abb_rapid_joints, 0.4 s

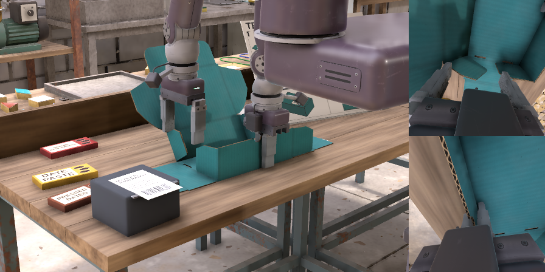R joints -26 73 5 102 -7 1 -58, 379 -33 15, 0 0 -100, 100 2 0, 8. L joints -10 51 36 69 -1 24 -76, 486 113 82, 2 0 -100, -100 -6 -2, 94. Torso joints 858. Base. Camera -585 819 493, 77 -55 -31, -58 -81 0
T_ROB_R: MoveAbsJ [-26.1,72.8,4.7,101.6,-6.7,0.7,-58.5], vmax, fine, tool0;
T_ROB_R: g_MoveTo 7.9;
T_ROB_L: MoveAbsJ [-10.3,50.6,35.8,68.8,-0.7,23.8,-75.5], vmax, fine, tool0;
T_ROB_L: g_MoveTo 94.0;
Set_torso [857.9];
Set_base [0.0,0.0,0.0];

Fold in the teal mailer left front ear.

T_ROB_R: MoveAbsJ [-25.9,73.7,4.4,100.9,-6.3,1.0,-58.5], vmax, fine, tool0;
T_ROB_R: g_MoveTo 6.5;
T_ROB_L: MoveAbsJ [-11.6,46.7,39.7,74.5,-0.4,19.5,-74.4], vmax, fine, tool0;
T_ROB_L: g_MoveTo 73.5;
Set_torso [857.1];
Set_base [-0.1,0.0,0.0];
